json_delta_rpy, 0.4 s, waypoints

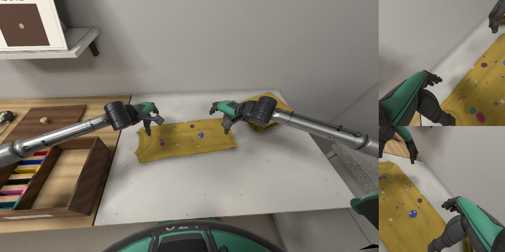R 480 -166 920, 15 6 -99, 90 39 17, 94, tips 15 -8 124, 21 100 125, 4 104 126, -13 104 122, -28 103 103. L 503 111 916, 15 -4 -99, -96 23 -16, 93, tips 15 6 124, 21 -100 126, 4 -103 126, -13 -103 121, -28 -101 104. Base. Head -5 48. Camera 101 -7 1372, 63 -6 -78, -9 -100 0

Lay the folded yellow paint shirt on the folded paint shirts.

{"right": {"position": {"x": -7.6, "y": 2.6, "z": 3.6}, "rotation": {"roll": -0.4, "pitch": 0.3, "yaw": 3.9}, "grip": 0.65, "thumb": {"thumb_x": 0.1, "thumb_y": 14.9, "thumb_z": 0.2}, "index": {"index_x": 0.0, "index_y": -14.2, "index_z": 0.5}, "middle": {"middle_x": 0.0, "middle_y": -18.7, "middle_z": 0.0}, "ring": {"ring_x": 0.0, "ring_y": -18.5, "ring_z": -0.1}, "little": {"little_x": 0.0, "little_y": -13.5, "little_z": 6.1}}, "left": {"position": {"x": 2.2, "y": -5.6, "z": 3.6}, "rotation": {"roll": 0.6, "pitch": 0.6, "yaw": -4.3}, "grip": 0.68, "thumb": {"thumb_x": 0.0, "thumb_y": -13.5, "thumb_z": 0.4}, "index": {"index_x": 0.0, "index_y": 13.3, "index_z": -0.5}, "middle": {"middle_x": 0.0, "middle_y": 16.3, "middle_z": -0.4}, "ring": {"ring_x": 0.0, "ring_y": 17.7, "ring_z": 0.0}, "little": {"little_x": 0.1, "little_y": 11.8, "little_z": 5.1}}}
